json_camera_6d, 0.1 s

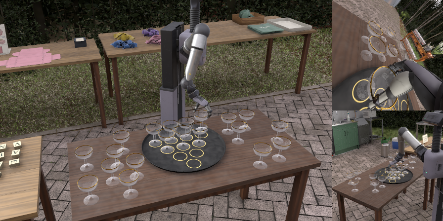R 212 16 1857, 3 87 48, 87 21 -44, 81, tips 13 -14 102, 18 79 106, 3 81 105, -11 81 103. Base. Camera 1055, -3 -88 -48
{"arm": {"position": [0.212, 0.016, 1.857], "rotation": [0.488, -0.435, 0.757, 0.873, 0.213, -0.439], "gripper": 0.081, "thumb": [0.013, -0.014, 0.102], "index": [0.018, 0.079, 0.106], "middle": [0.003, 0.081, 0.105], "ring": [-0.011, 0.081, 0.103]}, "base": [0.000, 0.000, 0.000]}

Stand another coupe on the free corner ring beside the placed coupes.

{"arm": {"position": [0.213, 0.023, 1.860], "rotation": [0.488, -0.430, 0.759, 0.873, 0.230, -0.430], "gripper": 0.066, "thumb": [0.012, 0.013, 0.107], "index": [0.017, 0.065, 0.107], "middle": [0.003, 0.072, 0.105], "ring": [-0.009, 0.074, 0.103]}, "base": [0.000, 0.000, 0.001]}
